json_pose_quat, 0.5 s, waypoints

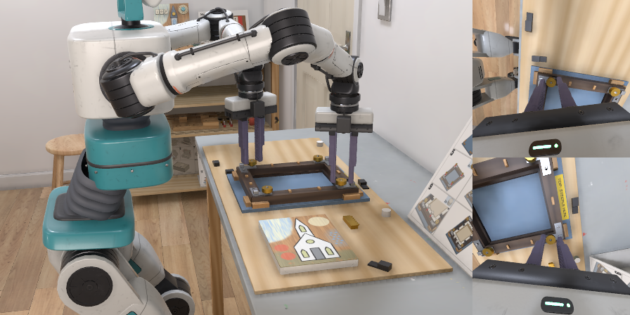R 529 -137 848, 0 0 -100, 91 -41 0, 30. L 356 57 849, 0 0 -100, 97 25 0, 30. Base. Camera 18 -1316 1350, 20 92 -33, 98 -22 -3
{"right": {"position": [0.529, -0.137, 0.848], "rotation": [0.002, 0.838, 0.545, -0.001], "gripper": 0.030}, "left": {"position": [0.356, 0.057, 0.849], "rotation": [0.001, 0.611, 0.792, -0.001], "gripper": 0.030}, "base": [0.000, 0.000, 0.000]}

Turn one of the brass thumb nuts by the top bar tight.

{"right": {"position": [0.528, -0.136, 0.849], "rotation": [0.002, 0.640, 0.769, 0.001]}, "left": {"rotation": [0.001, 0.357, 0.934, 0.000]}}
